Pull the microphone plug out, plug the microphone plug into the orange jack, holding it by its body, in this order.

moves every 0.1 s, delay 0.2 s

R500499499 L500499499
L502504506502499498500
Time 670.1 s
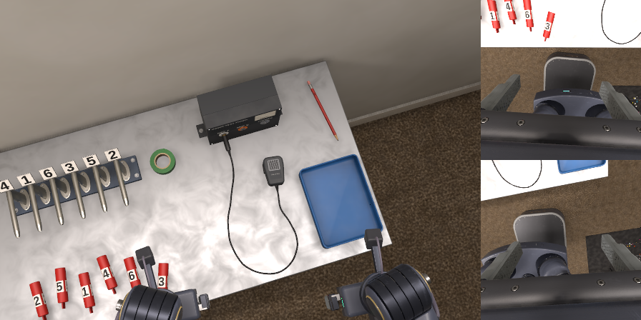C577 R558750247500600500598500521110e593722184 L473753241500600500598500521110e454722170

L506512517505498495500
L509520529508496491500
L512525538510495488500
L514528544511495486500
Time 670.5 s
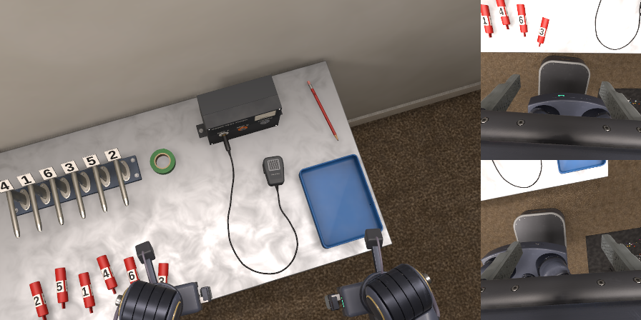C577 R558750247500600500598500521110e593722184 L475757248506600506597492523110e453722171

L514529546512495485500
L513528545512494486500
L513528545512494486500
L513529546513494486500
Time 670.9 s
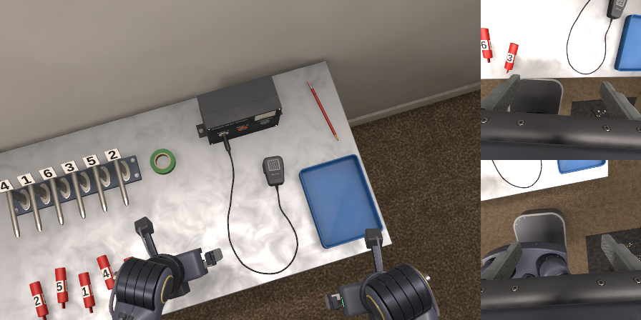C577 R558750247500600500598500520110e593722184 L481769266525594522591470528110e451725177

L512529546513494486500
L511528545513494486500
L511528545512494485500
L510529546513494485500
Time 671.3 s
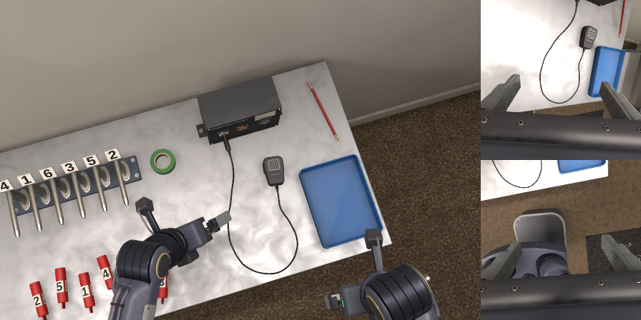C577 R558750247500600500598500520110e593722184 L486782285540583540581448528110e449729185

L509529546513494486500
L508529545513494486500
L506528544512495486500
L504526540511495487500
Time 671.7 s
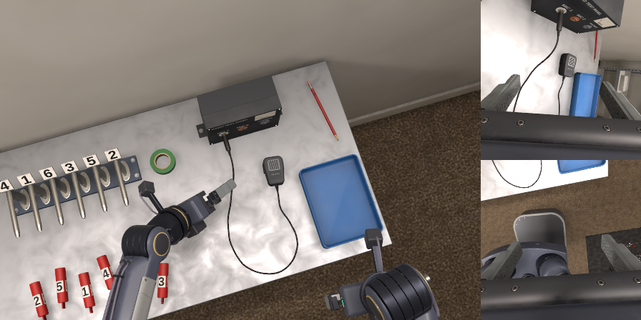C577 R558750247500600500598500520110e593722184 L490794305551565556566428523110e445739197

L502524535510495488500
L500519527509496490500
L497514519507497493500
L497508511504498496500
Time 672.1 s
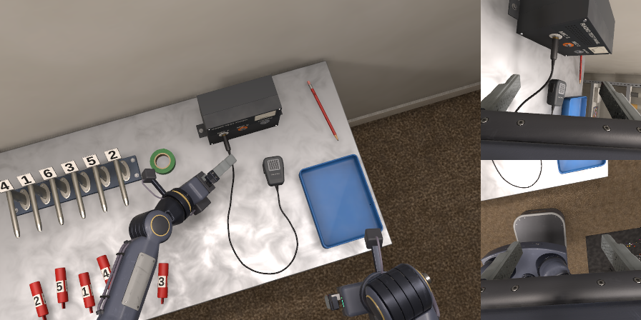C577 R558750247500600500598500520110e593722184 L491805319557548567551416517110e438754208

hold
L500499500
hold
hold
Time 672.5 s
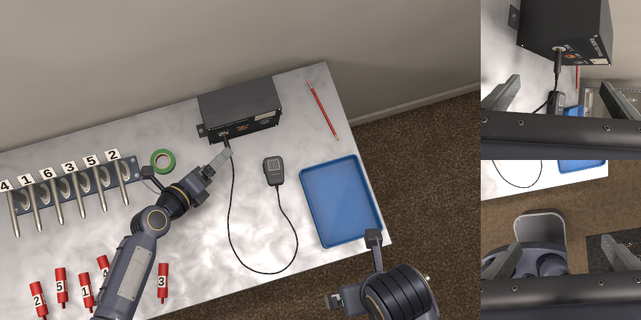C577 R558750247500600500598500520110e593722184 L491807323557544569548414515110e436758210

hold
hold
L501499498
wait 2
L500499500501500500480
L502502506
L504507514500500500460
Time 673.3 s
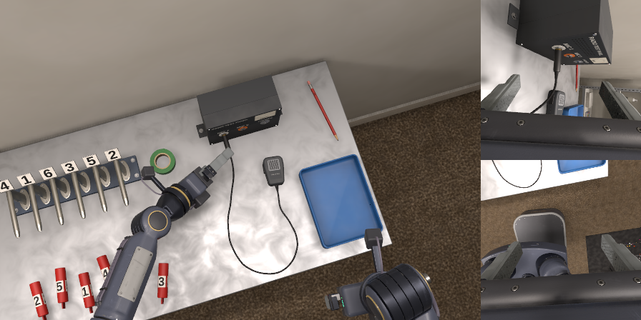C577 R558750247500600500598500520110e593722184 L491807322557543569548413514110e436758210

R500500499 L508511521500500500460
L510513525500499500460
L512512522500499500460
L511509516501499500460
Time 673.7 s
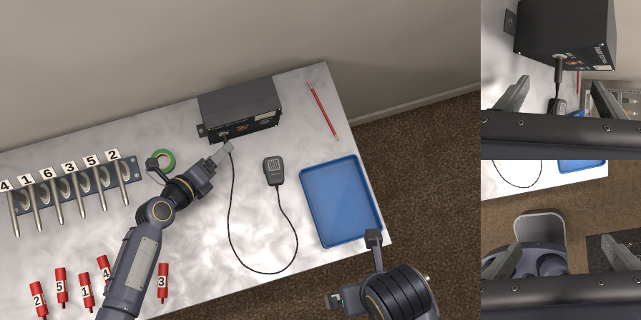C577 R558750247500600500598500520110e593722184 L494811331557543569548414514071e442765216

L507506511
L505504506
L502501503
L501500500
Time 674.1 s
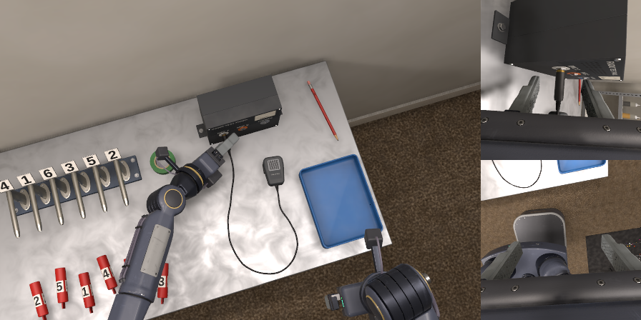C577 R558750247500600500598500520110e593722184 L497814336557543570548413514043e447770221

hold
L500499499500500500469
hold
hold
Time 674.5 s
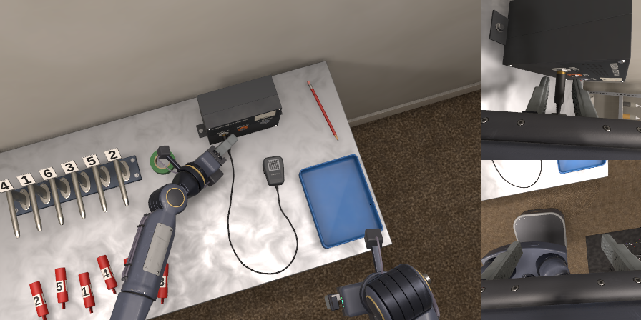C577 R558750247500600500598500520110e593722184 L498815337557543570548413514017e447771221

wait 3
L501498496
L503498492
L504498486
L506498480
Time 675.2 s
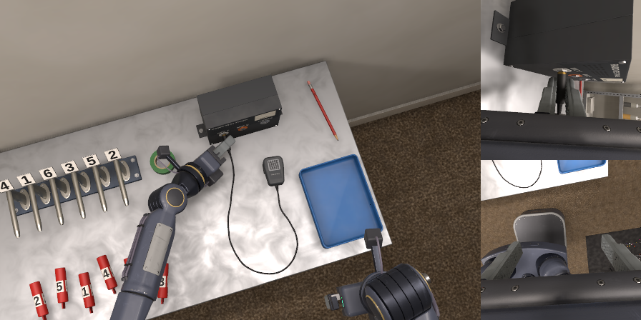C577 R558750247500600500598500520110e593722184 L498815336556543570548414515011e447770220

L507498478
L507498480
L506498488
L506501494
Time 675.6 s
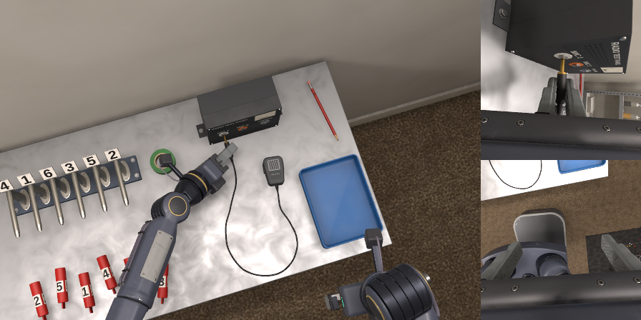C577 R558750247500600500598500520110e593722184 L500815330557543570548413514011e443765217

L511500499
L516499502
L520499505
L521499507
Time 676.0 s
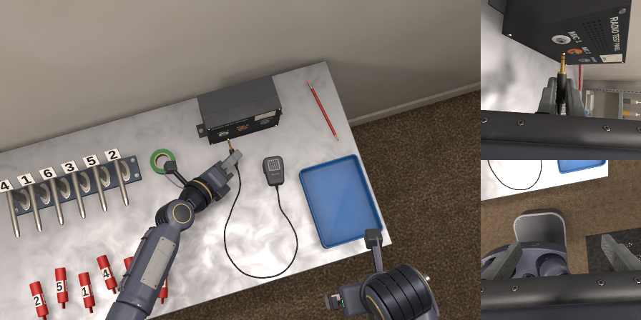C577 R558750247500600500598500520110e593722184 L504815328557543570548413514011e445765217

L517500506
L510499505
L504499502
hold
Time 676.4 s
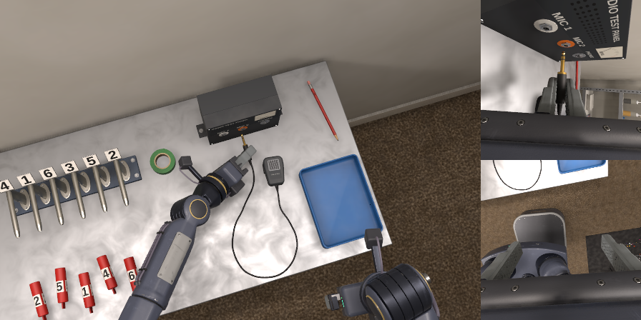C577 R558750247500600500598500520110e593722184 L511815331557543570548413514011e451766220

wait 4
L499499499
hold
hold
L499498499
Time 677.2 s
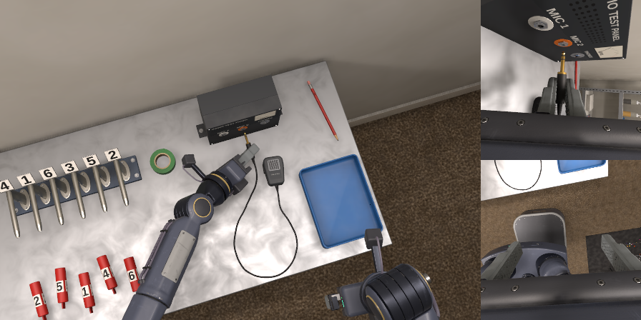C577 R558750247500600500598500520110e593722184 L512815331557543570548413514011e452766220

hold
L499499500
L499500502
L498500503
L498499504
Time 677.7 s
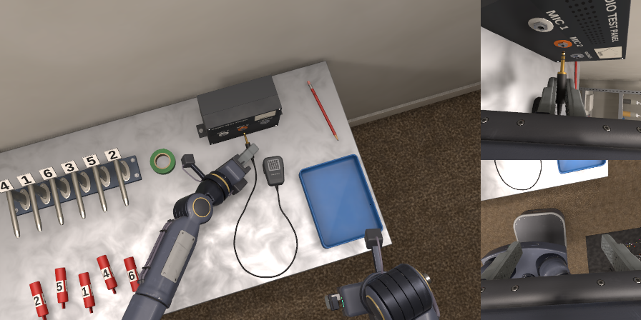C577 R558750247500600500598500520110e593722184 L511815332557543570548413514011e452766220

L498499505
L498499506
L497499507
L496499509
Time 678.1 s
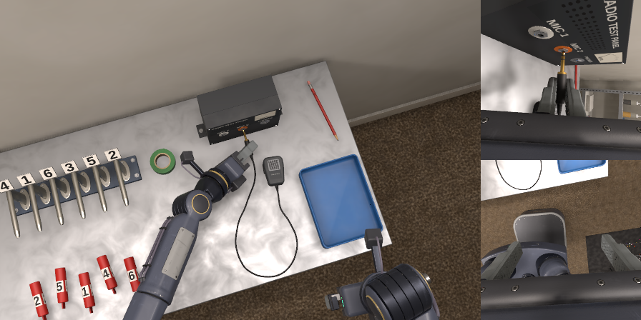C577 R558750247500600500598500520110e593722184 L511815334557543570548414515011e453768221

L496499510
L495499512
L495499513
L495498513
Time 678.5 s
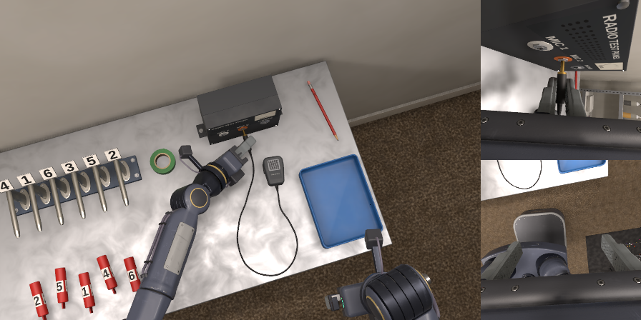C577 R558750247500600500598500520110e593722184 L510815337557543570548414515011e456771223

L495498513
L496498509
hold
L497498504
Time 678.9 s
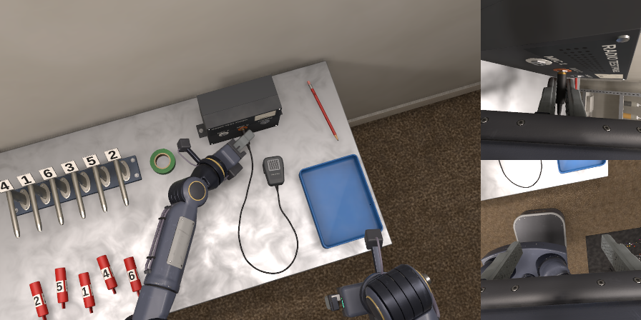C577 R558750247500600500598500520110e593722184 L509815340558544569548414515011e458775225

L498498501
L498498499
L499498499
L499498499
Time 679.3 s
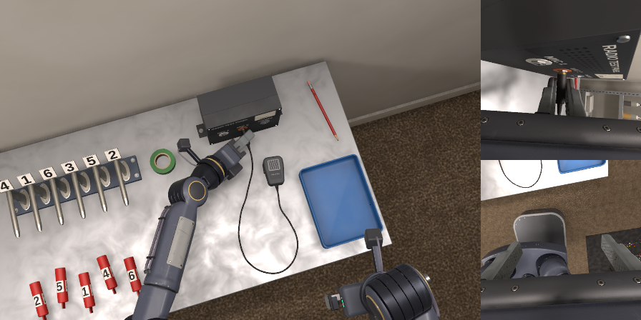C577 R558750247500600500598500520110e593722184 L509815340557543569548413515011e457774224

hold
hold
L499498499501499500513
hold
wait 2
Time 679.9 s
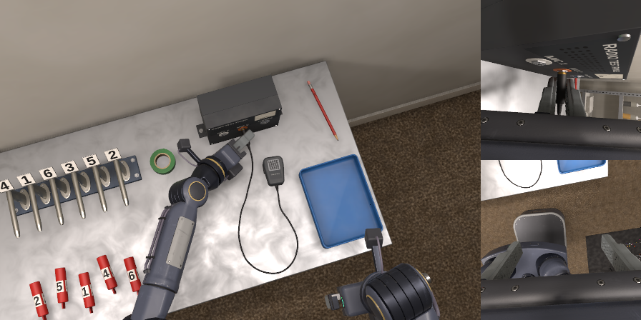C577 R558750247500600500598500520110e593722184 L509815340557543570548413514011e457773224

hold
hold
L499499498500500500534
L495495492
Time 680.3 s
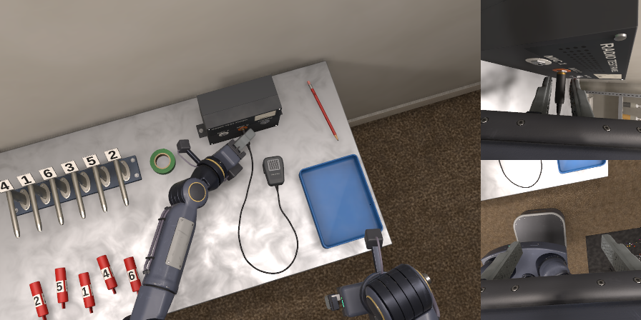C577 R558750247500600500598500520110e593722184 L509815340557543570548413514024e457773224

L490489485500500500540
L487478475500500500540
L487471468500500500540
L490465464500500500529
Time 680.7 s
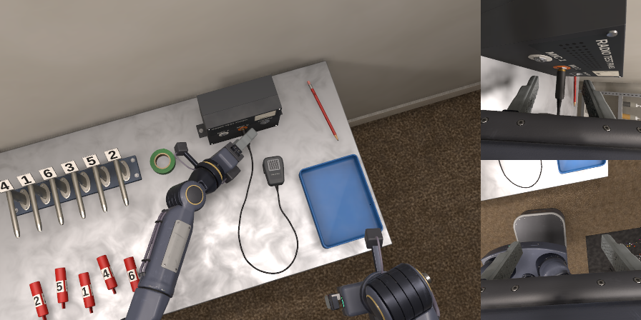C577 R558750247500600500598500520110e593722184 L506812336557543570548413514074e451766220

L494466465
L499470471
L501478480
L501488489
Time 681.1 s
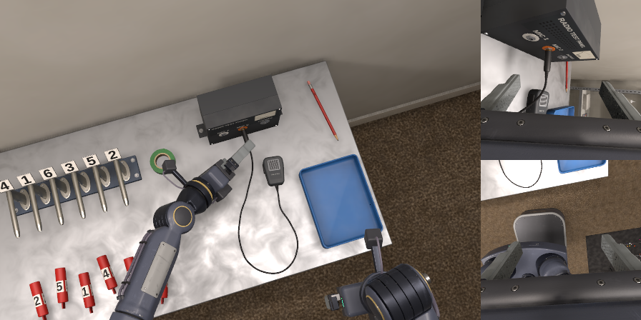C577 R558750247500600500598500520110e593722184 L503798322556543571548413514110e444751208

L501495496
hold
hold
hold
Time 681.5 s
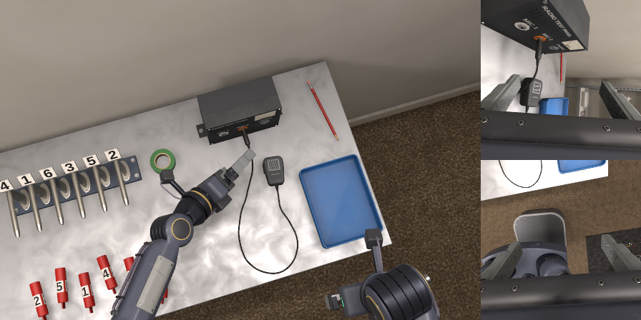C577 R558750247500600500598500520110e593722184 L503794319557543570548413515110e444748206

hold
hold
hold
hold
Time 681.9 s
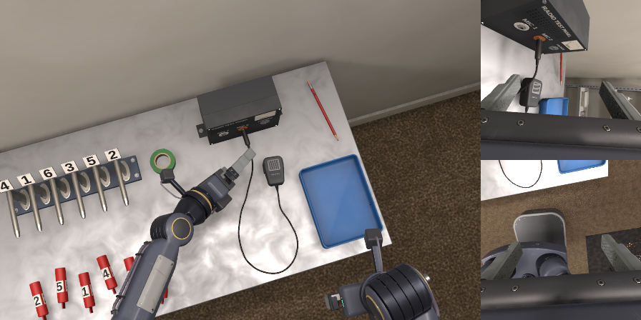C577 R558750247500600500598500520110e593722184 L503794319557543570548413515110e444748206

hold
hold
hold
hold
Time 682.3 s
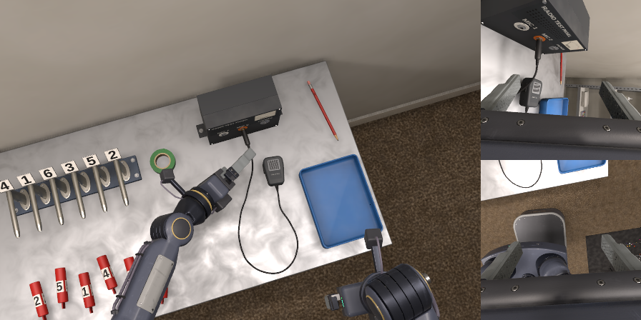C577 R558750247500600500598500520110e593722184 L503794319557543570548413515110e444748206

done
